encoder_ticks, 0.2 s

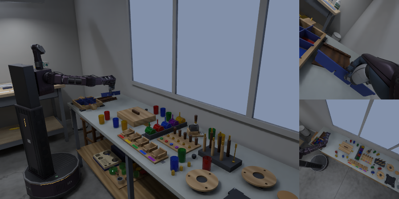R joints 79 59 -85 64 121 -55 -56, 578 -324 113, 6 7 -100, 66 75 9, 0, tips 12 35 104, 20 44 106, 5 45 105, -8 33 49, -17 30 48. Torso joints 637. Base. Camera -991 -1868 732, 79 53 -31, 55 -83 -2
2942,2714,1084,2775,3422,1419,1410,0,12,35,104,20,44,106,5,45,105,-8,33,49,-17,30,48,637,0,0,2048

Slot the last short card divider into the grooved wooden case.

2950,2711,1073,2749,3458,1386,1346,0,19,71,80,14,22,94,3,27,93,-8,33,49,-16,30,48,638,0,0,2048
